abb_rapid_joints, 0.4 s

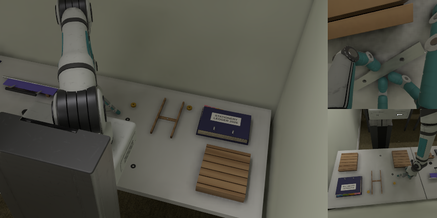R joints -26 71 85 1 25 1, 554 244 -1, 0 0 -100, 91 41 0, 21, tips 0 -19 132, 109 -36 133, 10 16 132, -10 16 132, -109 -35 133. Torso joints 836. Base. Camera -487 -351 1135, 70 18 -69, 27 -96 2
MoveAbsJ [-26.1,70.7,84.8,0.5,24.6,1.4], vmax, fine, tool0;
g_MoveTo 21.4;
Set_thumb [0.0,-18.7,131.7];
Set_index [108.6,-35.5,133.0];
Set_middle [10.0,15.7,131.8];
Set_ring [-10.4,15.7,131.7];
Set_little [-108.9,-35.3,132.9];
Set_torso [836.2];
Set_base [0.0,0.0,0.0];

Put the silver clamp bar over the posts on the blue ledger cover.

MoveAbsJ [-26.1,70.6,84.9,0.7,24.6,1.2], vmax, fine, tool0;
g_MoveTo 5.7;
Set_thumb [0.0,-10.7,126.5];
Set_index [101.9,-33.3,138.6];
Set_middle [6.6,7.7,126.7];
Set_ring [-7.7,9.3,127.6];
Set_little [-101.4,-33.3,138.4];
Set_base [0.0,-0.1,0.0];
